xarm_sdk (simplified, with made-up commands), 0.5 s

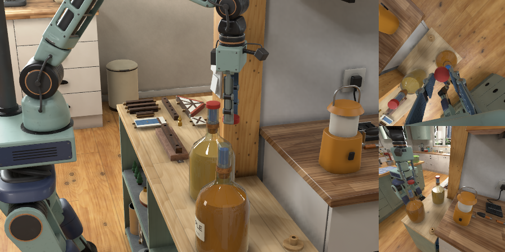R 493 -270 409, 2 0 -100, -51 -86 -1, 43. Base. Camera 38 -1557 946, 24 89 -39, 97 -26 0
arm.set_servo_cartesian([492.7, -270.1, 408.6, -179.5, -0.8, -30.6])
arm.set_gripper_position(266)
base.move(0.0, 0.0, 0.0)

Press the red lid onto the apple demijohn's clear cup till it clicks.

arm.set_servo_cartesian([470.0, -283.9, 383.2, -179.8, -0.4, -30.5])
arm.set_gripper_position(211)
